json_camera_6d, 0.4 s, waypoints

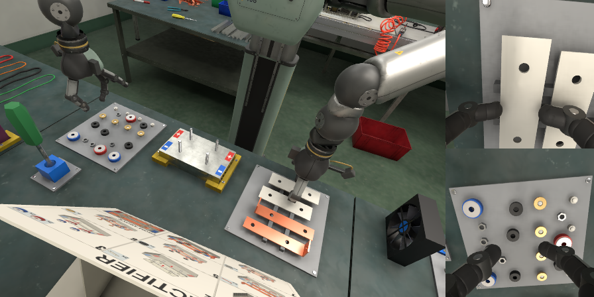R -361 -133 638, -12 69 72, 44 -61 66, 39, tips 0 -29 145, 23 103 129, 0 28 147, -23 103 129. L 194 107 616, -13 69 72, -43 61 -66, 33, tips 0 27 129, 23 -92 138, 0 -24 130, -23 -92 138. Base. Camera 517, 12 -69 -72
{"right": {"position": [-0.361, -0.133, 0.638], "rotation": [-0.892, -0.392, 0.225, 0.436, -0.613, 0.659], "gripper": 0.039, "thumb": [0.000, -0.029, 0.145], "index": [0.023, 0.103, 0.129], "middle": [0.000, 0.028, 0.147], "ring": [-0.023, 0.103, 0.129]}, "left": {"position": [0.194, 0.107, 0.616], "rotation": [0.894, 0.392, -0.218, -0.431, 0.613, -0.663], "gripper": 0.033, "thumb": [0.000, 0.027, 0.129], "index": [0.023, -0.092, 0.138], "middle": [0.000, -0.024, 0.130], "ring": [-0.023, -0.092, 0.138]}, "base": [0.000, 0.000, 0.000]}

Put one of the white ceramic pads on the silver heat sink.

{"right": {"position": [-0.361, -0.133, 0.638], "rotation": [-0.892, -0.392, 0.225, 0.436, -0.612, 0.660], "gripper": 0.039, "thumb": [0.000, -0.029, 0.145], "index": [0.023, 0.103, 0.129], "middle": [0.000, 0.027, 0.147], "ring": [-0.023, 0.103, 0.129]}, "left": {"position": [0.172, 0.052, 0.581], "rotation": [0.893, 0.393, -0.218, -0.431, 0.613, -0.662], "gripper": 0.018, "thumb": [0.000, 0.025, 0.128], "index": [0.023, -0.093, 0.138], "middle": [0.000, -0.019, 0.129], "ring": [-0.023, -0.093, 0.138]}, "base": [0.000, 0.000, 0.000]}
